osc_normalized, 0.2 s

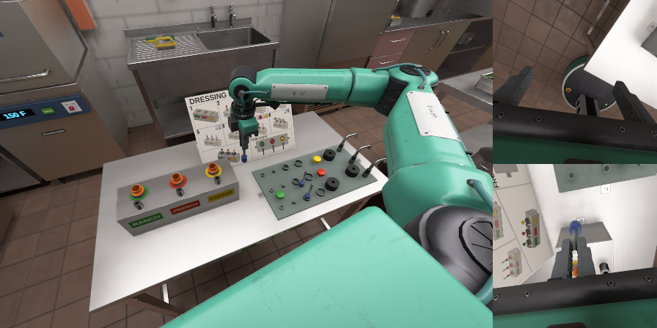R 557 -249 204, 1 0 -100, -100 8 -1, 8. L 449 392 276, 0 0 -100, 26 -97 0, 110. Base. Head -27 48. Camera 125 -35 650, 59 -30 -75, -46 -89 0

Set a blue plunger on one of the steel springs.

[0.030, 0.283, 0.104, 0.000, 0.000, 0.000, 0.90, 0.000, 0.000, 0.000, 0.000, 0.000, 0.000, -1.00, 0.000, 0.000, 0.000, 0.000, 0.000]
